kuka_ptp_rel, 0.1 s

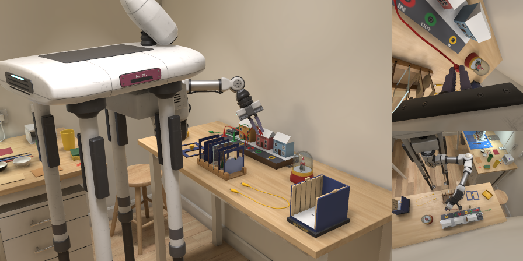R joints -68 99 88 109 60 65 -82, 721 -9 163, 10 -51 -85, 69 -58 43, 11. Torso joints 615. Base. Camera -664 -1158 787, 63 71 -33, 74 -67 -3

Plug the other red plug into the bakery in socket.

PTP_REL {A1 1.53, A2 0.35, A3 -0.97, A4 -2.21, A5 1.15, A6 0.70, A7 4.30}
GRIP(0.0)
